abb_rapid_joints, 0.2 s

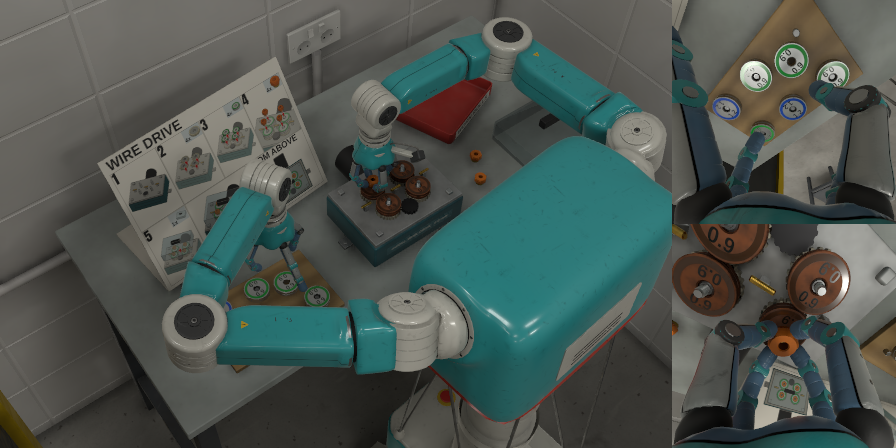R joints 92 24 -72 92 -88 91 -168, 415 5 120, 0 0 -100, 29 96 0, 21, tips 0 -17 123, 17 0 123, 0 17 123, -17 0 123. L joints 74 74 -60 122 -83 92 -30, 388 276 142, 0 0 -100, -9 -100 0, 60, tips 0 37 124, 93 0 111, 0 -36 123, -92 0 112. Torso joints 402. Base. Camera -376 769 1453, 46 -38 -80, -66 -75 -1
T_ROB_R: MoveAbsJ [92.0,24.1,-71.9,91.6,-88.4,90.8,-167.6], vmax, fine, tool0;
T_ROB_R: g_MoveTo 20.6;
T_ROB_R: Set_thumb [0.0,-17.4,122.9];
T_ROB_R: Set_index [16.6,0.0,122.9];
T_ROB_R: Set_middle [0.0,16.5,122.9];
T_ROB_R: Set_ring [-17.4,0.0,122.6];
T_ROB_L: MoveAbsJ [74.1,73.7,-59.8,122.3,-83.2,92.2,-29.9], vmax, fine, tool0;
T_ROB_L: g_MoveTo 60.2;
T_ROB_L: Set_thumb [0.0,37.1,123.5];
T_ROB_L: Set_index [93.2,0.0,111.3];
T_ROB_L: Set_middle [0.0,-36.5,123.4];
T_ROB_L: Set_ring [-92.1,0.0,112.1];
Set_torso [402.4];
Set_base [0.0,0.0,0.0];

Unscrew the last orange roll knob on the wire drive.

T_ROB_R: MoveAbsJ [92.1,24.2,-71.8,91.6,-88.2,90.9,-166.5], vmax, fine, tool0;
T_ROB_R: g_MoveTo 6.3;
T_ROB_R: Set_thumb [0.0,-11.9,120.4];
T_ROB_R: Set_index [9.2,-0.5,119.4];
T_ROB_R: Set_middle [0.0,9.5,119.4];
T_ROB_R: Set_ring [-10.4,-0.5,119.6];
T_ROB_L: MoveAbsJ [74.1,73.7,-59.8,122.4,-83.2,92.2,-29.8], vmax, fine, tool0;
T_ROB_L: g_MoveTo 60.4;
T_ROB_L: Set_index [96.1,0.0,108.4];
T_ROB_L: Set_middle [0.0,-36.8,123.5];
T_ROB_L: Set_ring [-95.9,0.0,108.3];
